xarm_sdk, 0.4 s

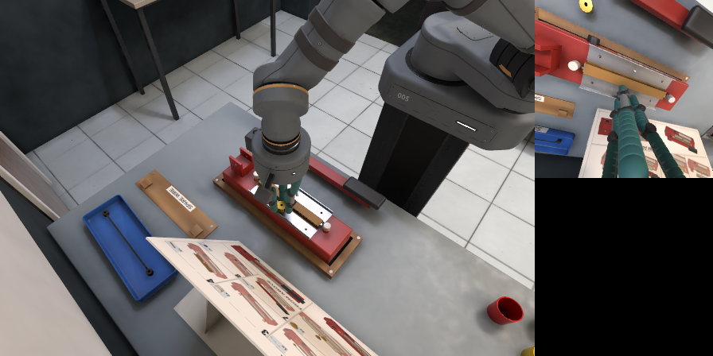R 451 -102 86, -1 1 -100, -90 43 1, 21. Base. Camera 724 129 665, -42 -42 -80, -68 74 -3
arm.set_servo_cartesian([451.2, -102.2, 86.1, 179.3, 0.5, -115.4])
arm.set_gripper_position(136)
base.move(0.0, 0.0, 0.0)

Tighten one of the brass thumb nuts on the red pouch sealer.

arm.set_servo_cartesian([451.5, -103.5, 86.1, 179.7, -0.6, -171.4])
arm.set_gripper_position(78)
